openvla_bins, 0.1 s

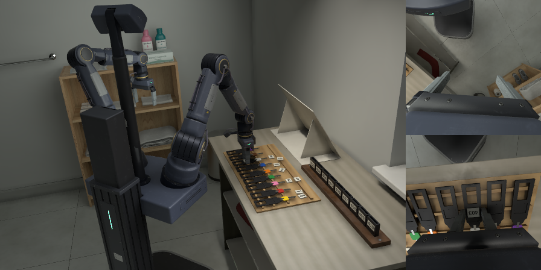R 205 114 1888, 8 90 43, -20 -40 89, 37. L -292 -170 2020, 8 90 42, -84 -17 52, 110. Base. Camera 955, -8 -90 -43

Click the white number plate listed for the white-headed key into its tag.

128 128 128 128 128 128 96 128 128 128 128 128 128 255 128 128 128
